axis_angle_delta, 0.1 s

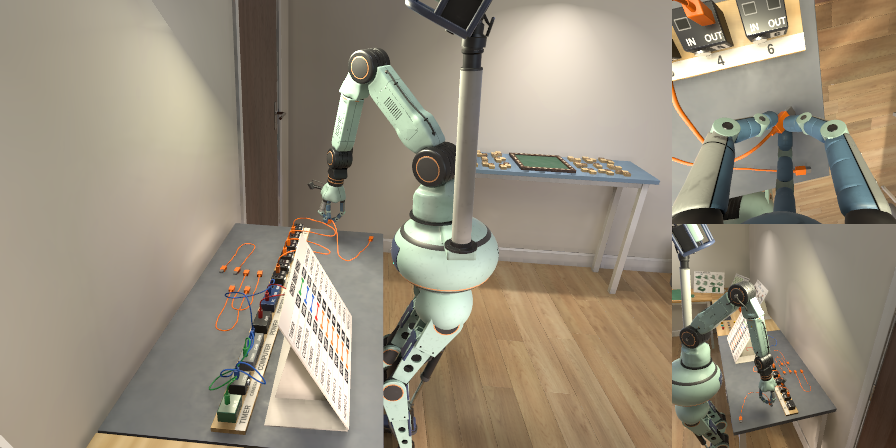R 337 -255 85, 12 -11 -99, -66 -75 0, 10, tips 0 -17 146, 7 4 142, -11 8 145. Base. Camera 175 1478 843, 7 -91 -41, -99 -10 4

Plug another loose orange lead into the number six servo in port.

position: 2.7 0.1 0.8; rotation: 0.44 0.27 0.86 16.2; gripper: 0.0; thumb: 0.0 0.7 -0.3; index: -0.1 -0.1 0.0; middle: 0.6 -0.7 -0.4
base: 0.0 0.0 0.0
